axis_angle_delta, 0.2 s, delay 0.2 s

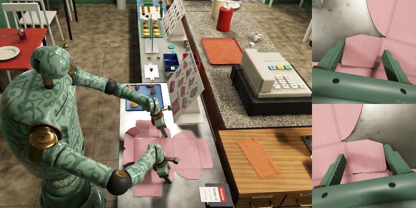R 578 -138 840, 39 5 -92, -6 -100 -8, 71. L 596 159 844, 39 -10 -91, -5 -99 9, 71. Base. Camera 394 -971 2045, 9 75 -66, 99 -10 3

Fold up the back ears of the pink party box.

right position: 0.2 2.0 3.4; rotation: 0.88 -0.07 0.46 0.7; gripper: 7.0
left position: -0.2 -1.9 3.5; rotation: -0.95 -0.07 -0.29 0.5; gripper: 7.0
base: 0.0 0.0 0.0
